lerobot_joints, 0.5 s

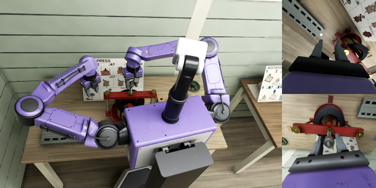R joints 124 9 73 98 96 91 -133, 399 55 339, 0 0 -100, -10 99 0, 41. L joints 135 66 50 122 -43 -100 -74, 420 270 300, -1 0 -100, 44 -90 0, 41. Torso joints 801. Base. Camera -317 287 1198, 58 -24 -78, -27 -96 9
{"right_j1.pos": 124.2, "right_j2.pos": 9.0, "right_j3.pos": 72.5, "right_j4.pos": 98.1, "right_j5.pos": 96.1, "right_j6.pos": 90.7, "right_j7.pos": -133.1, "right_grip.pos": 44, "left_j1.pos": 135.0, "left_j2.pos": 66.3, "left_j3.pos": 49.9, "left_j4.pos": 122.2, "left_j5.pos": -43.5, "left_j6.pos": -100.3, "left_j7.pos": -74.1, "left_grip.pos": 44, "t1.pos": 801.3, "forward.pos": 0.0, "left.pos": 0.0, "turn_left.pos": 0.0}

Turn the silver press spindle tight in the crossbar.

{"right_j1.pos": 124.1, "right_j2.pos": 9.1, "right_j3.pos": 72.8, "right_j4.pos": 98.0, "right_j5.pos": 95.8, "right_j6.pos": 91.0, "right_j7.pos": -138.8, "right_grip.pos": 23, "left_j1.pos": 135.0, "left_j2.pos": 66.3, "left_j3.pos": 49.9, "left_j4.pos": 122.2, "left_j5.pos": -43.5, "left_j6.pos": -100.4, "left_j7.pos": -74.1, "left_grip.pos": 44, "t1.pos": 801.3, "forward.pos": 0.0, "left.pos": 0.0, "turn_left.pos": 0.0}
